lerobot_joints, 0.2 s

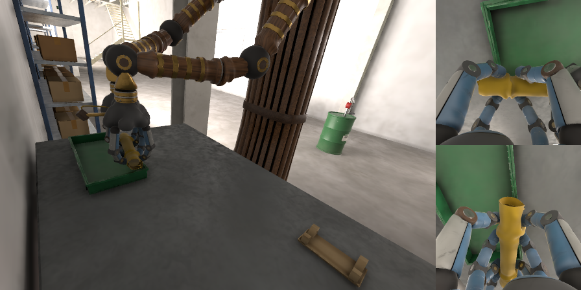R joints 12 44 -77 61 43 -78 -85, 684 10 883, -1 0 -100, -69 72 0, 40, tips 0 -29 178, 29 9 177, 5 31 178, -26 -5 177. L joints -15 21 8 70 -3 -91 141, 691 139 884, -1 0 -100, 69 -73 0, 39, tips 0 31 178, 26 7 176, -7 -28 177, -30 -6 178. Torso joints 628. Base. Camera 796 734 1199, -55 -73 -40, -83 55 11
{"right_j1.pos": 12.3, "right_j2.pos": 43.5, "right_j3.pos": -77.1, "right_j4.pos": 61.1, "right_j5.pos": 43.4, "right_j6.pos": -77.6, "right_j7.pos": -85.2, "right_grip.pos": 20, "right_thumb_x.pos": 0.0, "right_thumb_y.pos": -28.6, "right_thumb_z.pos": 178.1, "right_index_x.pos": 28.5, "right_index_y.pos": 8.6, "right_index_z.pos": 177.2, "right_middle_x.pos": 4.7, "right_middle_y.pos": 30.7, "right_middle_z.pos": 178.0, "right_ring_x.pos": -25.9, "right_ring_y.pos": -5.1, "right_ring_z.pos": 177.2, "left_j1.pos": -15.2, "left_j2.pos": 21.5, "left_j3.pos": 8.2, "left_j4.pos": 69.7, "left_j5.pos": -3.0, "left_j6.pos": -91.0, "left_j7.pos": 140.9, "left_grip.pos": 20, "left_thumb_x.pos": 0.0, "left_thumb_y.pos": 30.7, "left_thumb_z.pos": 177.7, "left_index_x.pos": 26.0, "left_index_y.pos": 6.8, "left_index_z.pos": 175.9, "left_middle_x.pos": -6.8, "left_middle_y.pos": -28.3, "left_middle_z.pos": 177.0, "left_ring_x.pos": -30.5, "left_ring_y.pos": -5.6, "left_ring_z.pos": 177.6, "t1.pos": 627.9, "forward.pos": 0.0, "left.pos": 0.0, "turn_left.pos": 0.0}

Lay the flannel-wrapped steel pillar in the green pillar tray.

{"right_j1.pos": 12.6, "right_j2.pos": 43.5, "right_j3.pos": -77.1, "right_j4.pos": 61.5, "right_j5.pos": 43.3, "right_j6.pos": -77.8, "right_j7.pos": -85.0, "right_grip.pos": 13, "right_thumb_x.pos": 0.0, "right_thumb_y.pos": -14.0, "right_thumb_z.pos": 170.9, "right_index_x.pos": 7.5, "right_index_y.pos": 0.0, "right_index_z.pos": 166.8, "right_middle_x.pos": 0.2, "right_middle_y.pos": 7.5, "right_middle_z.pos": 166.4, "right_ring_x.pos": -6.5, "right_ring_y.pos": 0.2, "right_ring_z.pos": 166.8, "left_j1.pos": -15.1, "left_j2.pos": 21.5, "left_j3.pos": 8.2, "left_j4.pos": 70.1, "left_j5.pos": -3.0, "left_j6.pos": -91.3, "left_j7.pos": 140.5, "left_grip.pos": 12, "left_thumb_x.pos": 0.0, "left_thumb_y.pos": 16.0, "left_thumb_z.pos": 170.7, "left_index_x.pos": 8.6, "left_index_y.pos": 0.1, "left_index_z.pos": 166.4, "left_middle_x.pos": 0.0, "left_middle_y.pos": -9.2, "left_middle_z.pos": 166.6, "left_ring_x.pos": -8.5, "left_ring_y.pos": -0.2, "left_ring_z.pos": 166.9, "t1.pos": 628.4, "forward.pos": 0.0, "left.pos": 0.0, "turn_left.pos": 0.0}
